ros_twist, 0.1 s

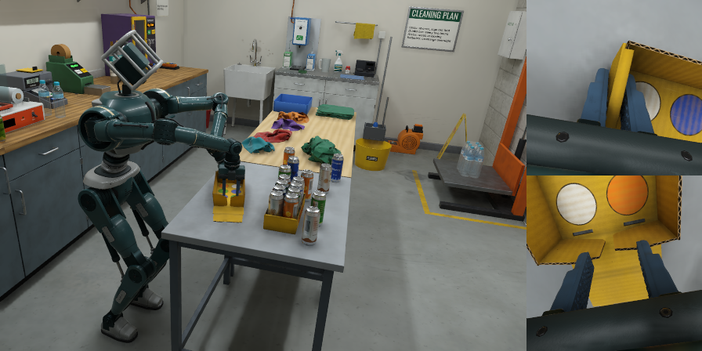R 540 -34 894, 0 0 -100, 93 36 0, 45. L 482 222 850, 55 23 -80, 39 -92 0, 13. Base. Camera 1101 -1555 1659, -25 89 -39, 95 29 7

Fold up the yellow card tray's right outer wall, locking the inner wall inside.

right_twist: {linear: {x: 0.000, y: 0.000, z: 0.000}, angular: {x: 0.00, y: 0.00, z: 0.00}}
right_gripper: {position: 0.045}
left_twist: {linear: {x: -0.005, y: -0.007, z: 0.062}, angular: {x: -0.07, y: 0.10, z: -0.01}}
left_gripper: {position: 0.028}
cmd_vel: {linear: {x: 0.000, y: 0.000}, angular: {z: 0.00}}
